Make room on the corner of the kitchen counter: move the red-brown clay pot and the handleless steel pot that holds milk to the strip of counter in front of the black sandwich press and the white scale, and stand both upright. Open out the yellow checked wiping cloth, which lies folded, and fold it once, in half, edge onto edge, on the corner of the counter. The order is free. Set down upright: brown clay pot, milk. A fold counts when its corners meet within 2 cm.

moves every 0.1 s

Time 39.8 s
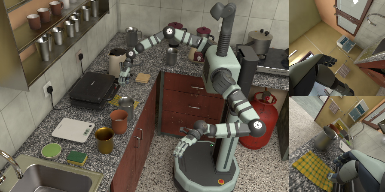C537 R474771641500600493455493411030t513518605i518561606m504561606r490561602e547699692 L545753468456564437537577553081t513510603i518411604m503410605r489410602e647744507

R496499506508491503500
hold
hold
R501499501500500500500
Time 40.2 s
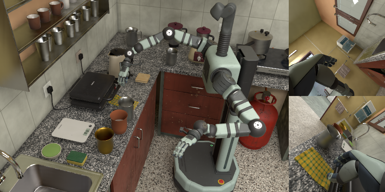C537 R473771642499600497460497408030t513518605i518561606m504561606r490561602e546700689 L545753468456564437537577553081t513510603i518411604m503410605r489410602e647744507

R501499501
hold
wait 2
R501501501 L501501501
R501507501e499509500 L501507501e498505499
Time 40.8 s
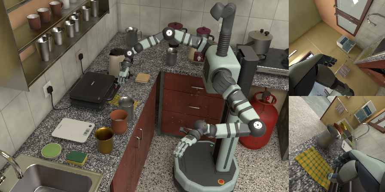C537 R473771642499600497460497408030t513518605i518561606m504561606r490561602e546700688 L545753468456564437537577553081t513510603i518411604m503410605r489410602e647744507

R501515501e499517500 L501514501e498513499
R501522501e499523499 L500521501e498518499
R501523501e499524499 L500523501e497520498
R501521501e499523499 L501521501e498521499
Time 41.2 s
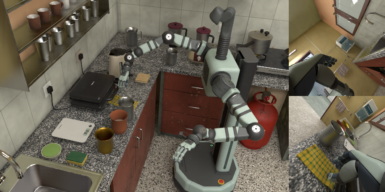C537 R473780642499600498460497408030t513518605i518561606m504561606r490561602e546708688 L545762468456564437537577552081t513510603i518411604m503410605r489410602e646751506

R502520501e499522499 L502520501e499520499
R502519501e500522499 L502519502e499520499
R501521500e499523499 L501520502e499522499
R501519500e499522499 L501519501e499521500
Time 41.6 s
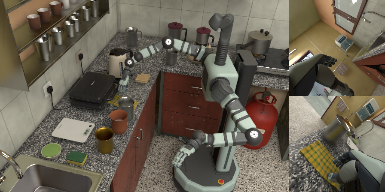C537 R473789642499600497460497408030t513518605i518561606m504561606r490561602e546717689 L545771468456564437537577552081t513510603i518411604m503410605r489410602e646760506

R501514501e500518499 L501514500e500519500
R501506502e501512500 L501506501e501514500
hold
hold
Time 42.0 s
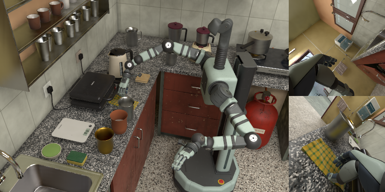C537 R473793642499600497460497408030t513518605i518561606m504561606r490561602e546722689 L545775468456564437537577553081t513510603i518411604m503410605r489410602e647766506

hold
hold
R502504499500500501500
R503508498501500502500
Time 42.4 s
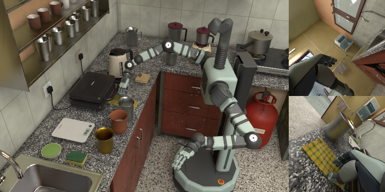C537 R473794642498600497460497408030t513518605i518561606m504561606r490561602e546722689 L545775468456564437537577553081t513510603i518411604m503410605r489410602e646766506

R504514497502500503500
R504517497502501504500
R504516497501501504500
R503512499
